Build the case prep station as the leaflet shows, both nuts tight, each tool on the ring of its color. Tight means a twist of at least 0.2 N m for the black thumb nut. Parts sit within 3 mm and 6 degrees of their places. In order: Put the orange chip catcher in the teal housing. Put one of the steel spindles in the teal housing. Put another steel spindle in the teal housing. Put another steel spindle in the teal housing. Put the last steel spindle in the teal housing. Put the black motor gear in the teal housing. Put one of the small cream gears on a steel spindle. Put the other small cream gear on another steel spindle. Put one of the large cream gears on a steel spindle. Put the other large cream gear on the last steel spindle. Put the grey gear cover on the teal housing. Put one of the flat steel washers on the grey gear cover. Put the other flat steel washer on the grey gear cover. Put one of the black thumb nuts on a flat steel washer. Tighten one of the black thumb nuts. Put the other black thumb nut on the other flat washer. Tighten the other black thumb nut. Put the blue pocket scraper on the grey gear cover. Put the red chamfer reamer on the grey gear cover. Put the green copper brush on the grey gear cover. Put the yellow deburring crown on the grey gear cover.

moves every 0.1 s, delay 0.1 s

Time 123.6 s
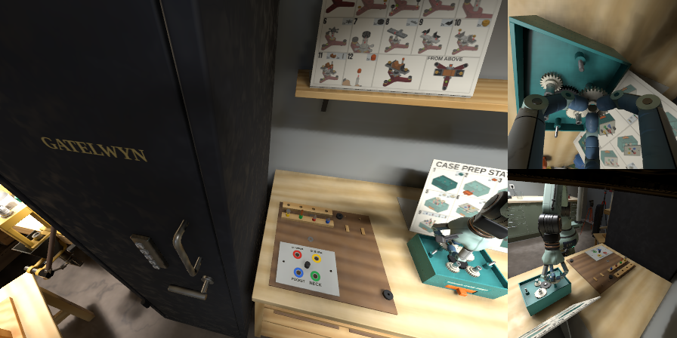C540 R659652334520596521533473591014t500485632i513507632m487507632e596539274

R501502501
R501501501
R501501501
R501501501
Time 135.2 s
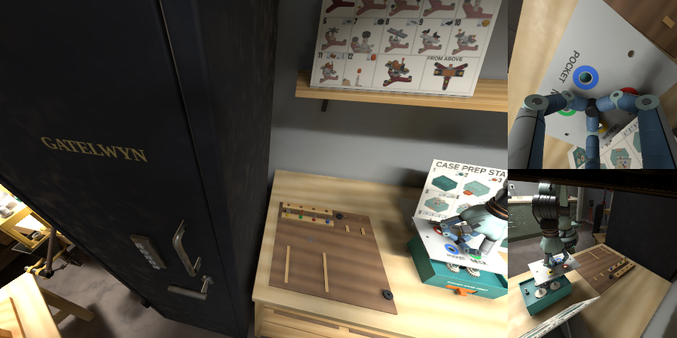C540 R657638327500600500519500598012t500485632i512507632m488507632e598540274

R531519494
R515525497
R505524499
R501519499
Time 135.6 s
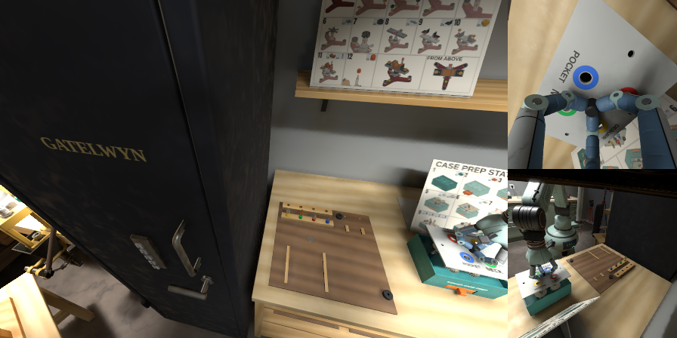C540 R666647325500600500519500598012t500485632i512507632m488507632e604547275

R500510500m515492489
hold
R499499500
hold
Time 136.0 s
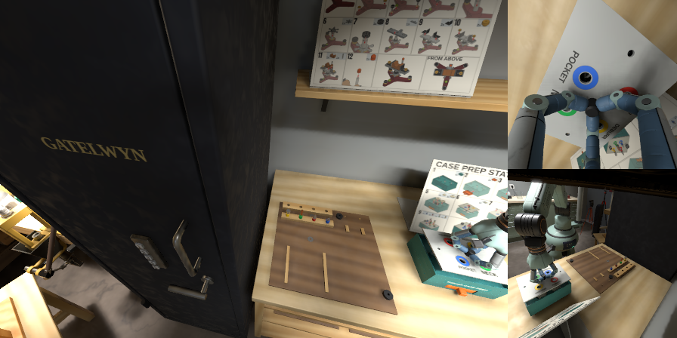C540 R666651325501600500519500598012t500486632i512507632m488508632e606549276

hold
R500500500
hold
R500501501501499499500
R500503501
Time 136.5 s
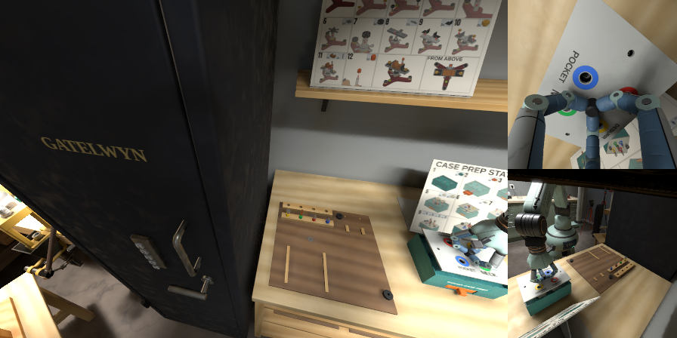C540 R666651325501600500519500598012t500486632i512507632m488508632e605549276

R499503500500500500500
R500503499
R500502500
R500502500
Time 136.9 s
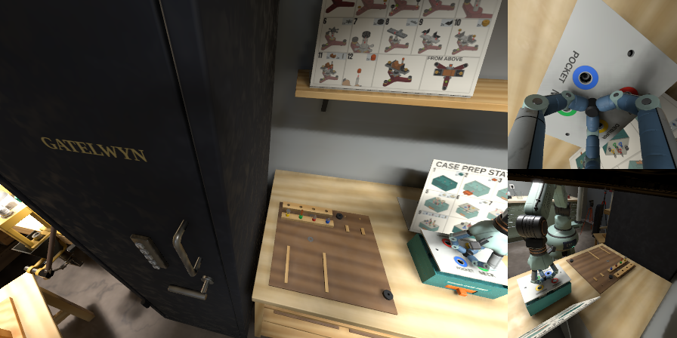C540 R666652325501600501518499598012t500486632i512507632m488508632e606549276

hold
hold
hold
R500504500
R500508500
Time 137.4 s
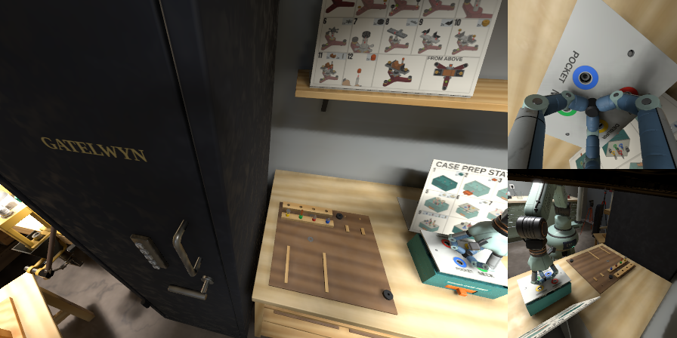C540 R666653325501600501518499598012t500486632i512507632m488508632e606549276

R500510500
R499509500
R499505499
hold
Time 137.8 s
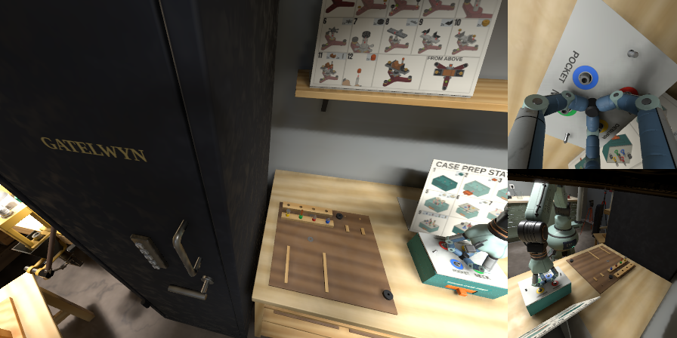C540 R666657325501600501518499598012t500486632i512507632m488508632e607551277

R500500500
hold
R500501500t500508494i490494493m512494491
Rt500503498i496498498m504498497
Rt500499500i501500500m499500500
Rt500497500i503502500m497501500
Rt500495500i504502500m496502500
Rt500494501i505503500m494503500
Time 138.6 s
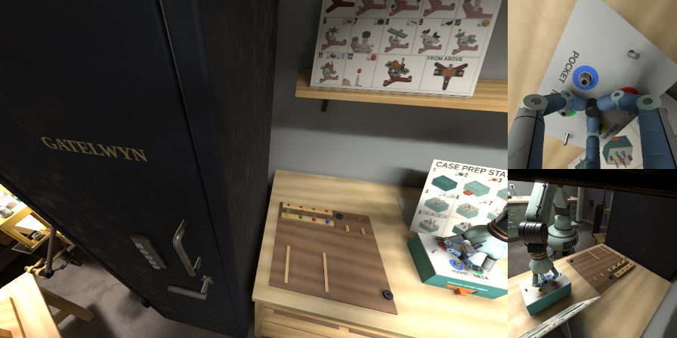C540 R666658325501600501518499598015t500484632i514508632m487509632e607551277

hold
Rt500498501
R500499500m499500500
R500492500i500500501
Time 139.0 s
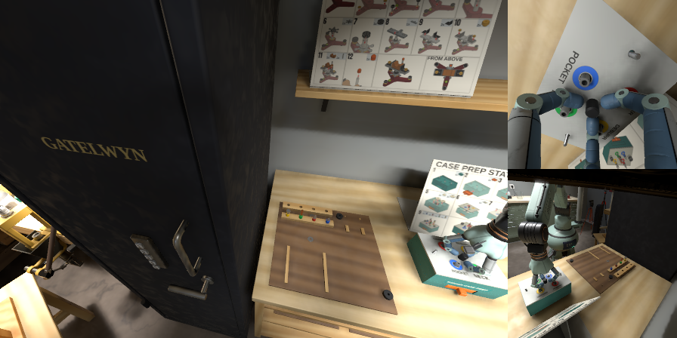C540 R666658325501600501518499598027t500478633i518511632m481511632e607551277

R499484501
R492482502
R484484504
R475489506
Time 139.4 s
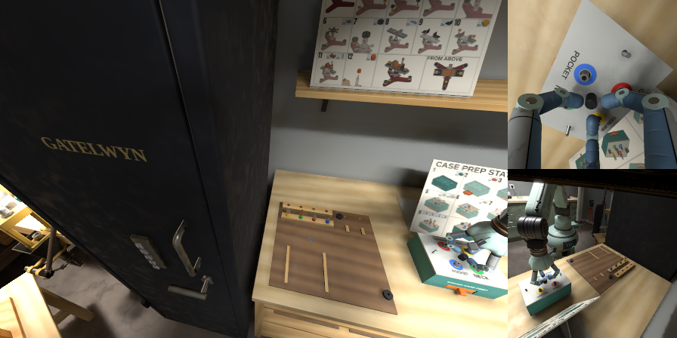C540 R664653326501600501518499598027t500478633i518511633m481511632e605548276

R468495508
R463499509500498500500
R459501511500496500500
R455503511499496501500
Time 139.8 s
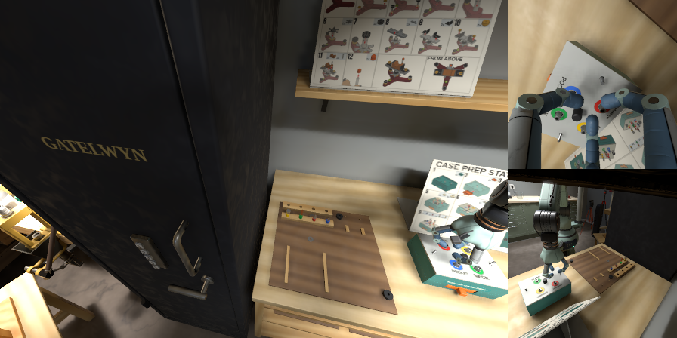C540 R652650329502600501517499598027t500478633i518511633m481511632e597542276

R451504512499496501500
R449505513500497501500
R449506513500497501500
R449506513500497501500
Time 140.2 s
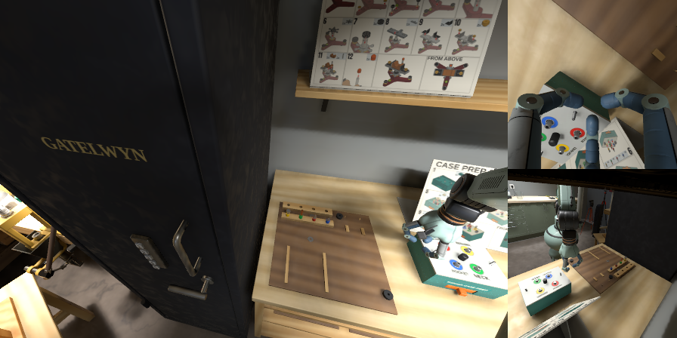C540 R628652334501600500511500599027t500478633i518511633m481511632e584536279

R450507512500497501500
R450507512500497501500
R450507512500497500500
R450507513500497500500
